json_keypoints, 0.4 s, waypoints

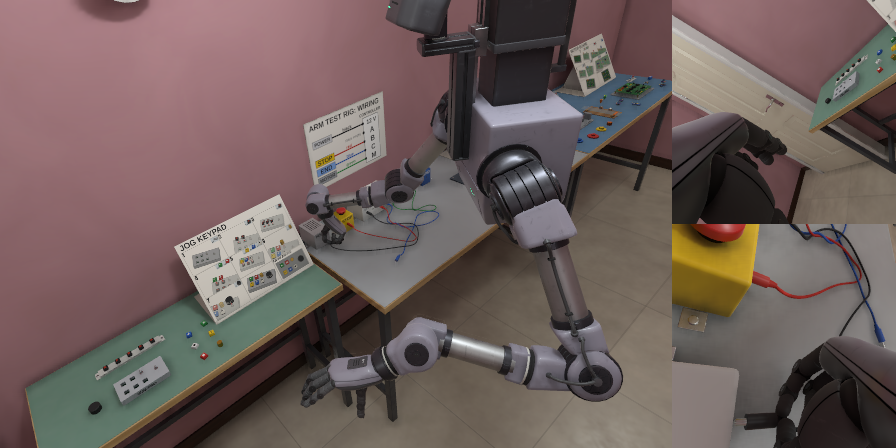R 469 -436 36, 38 20 -90, -91 -6 -40, 0, tips 14 38 108, 21 52 110, 5 43 68, -11 41 61, -27 38 55. L 442 383 263, 43 27 -86, -89 26 -37, 96, tips 15 12 123, 26 -105 124, 5 -106 125, -16 -106 122, -40 -102 103. Base. Camera 351 886 1067, 5 -82 -58, -99 2 -12
{"right": {"points": [423.3, -459.1, 144.6, 478.6, -435.0, 40.4, 460.3, -436.2, 32.3], "thumb": [14.0, 38.1, 108.3], "index": [21.3, 52.2, 109.6], "middle": [5.0, 43.3, 68.1], "ring": [-11.5, 40.7, 60.9], "little": [-27.3, 38.3, 54.9]}, "left": {"points": [390.4, 350.2, 366.7, 390.1, 397.7, 242.2, 493.9, 367.9, 284.6], "thumb": [15.0, 12.0, 123.1], "index": [25.9, -105.4, 124.4], "middle": [5.0, -106.2, 125.3], "ring": [-16.1, -106.3, 121.7], "little": [-39.7, -102.0, 103.2]}, "base": [0.0, 0.0, 0.000]}

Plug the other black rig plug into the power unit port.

{"right": {"points": [431.5, -468.0, 144.2, 487.5, -445.0, 40.1, 469.3, -446.0, 32.0], "thumb": [15.9, 42.5, 106.2], "index": [20.8, 47.3, 106.6], "middle": [5.0, 43.9, 67.4], "ring": [-11.6, 40.9, 60.2], "little": [-27.5, 38.2, 54.9]}, "left": {"points": [390.4, 350.4, 366.8, 390.0, 397.8, 242.2, 493.8, 368.0, 284.6]}}
